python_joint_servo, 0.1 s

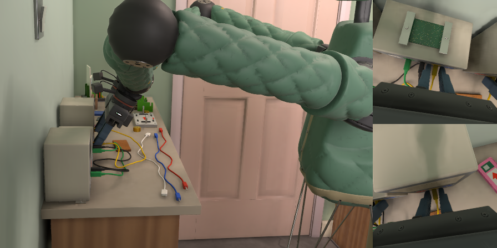R joints 109 35 -115 115 -112 58 -108, 780 -43 53, 48 14 -87, 29 -96 1, 19. L joints 109 35 -114 120 -113 78 -74, 739 92 52, 48 15 -86, 29 -96 0, 19. Torso joints 467. Camera 356 1297 448, 11 -96 -26, -99 -13 5
right.servo_j([1.908, 0.606, -2.007, 2.007, -1.951, 1.019, -1.890])
right.gripper.move(0.019)
left.servo_j([1.908, 0.604, -1.994, 2.089, -1.980, 1.355, -1.293])
left.gripper.move(0.019)
torso.move(0.467)

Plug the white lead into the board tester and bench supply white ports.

right.servo_j([1.912, 0.611, -2.006, 2.017, -1.955, 1.021, -1.885])
right.gripper.move(0.024)
left.servo_j([1.911, 0.605, -1.993, 2.099, -1.984, 1.359, -1.285])
left.gripper.move(0.024)
